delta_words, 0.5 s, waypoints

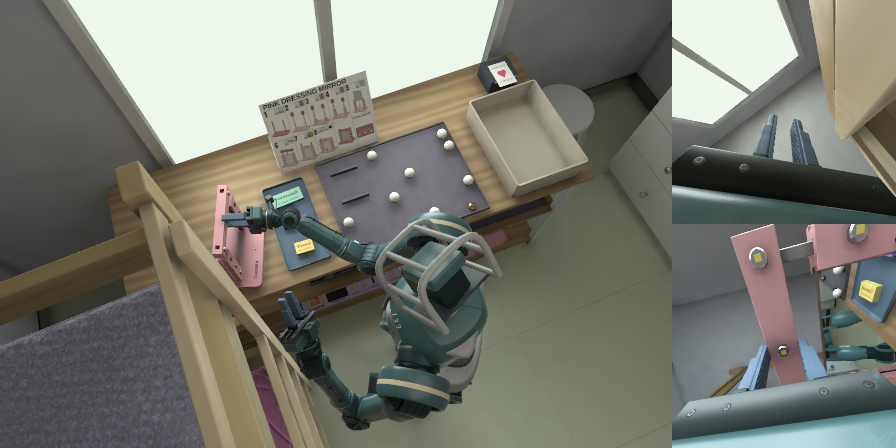R -445 1516 702, -100 0 -2, 0 100 1, 39. L -195 1233 354, -30 -69 66, -42 -53 -74, 20. Base. Camera 1800, -5 91 41, 100 6 0

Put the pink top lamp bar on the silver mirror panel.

R right 2 down 12 away 2 cw 1 close 10 L right 0 B500500500
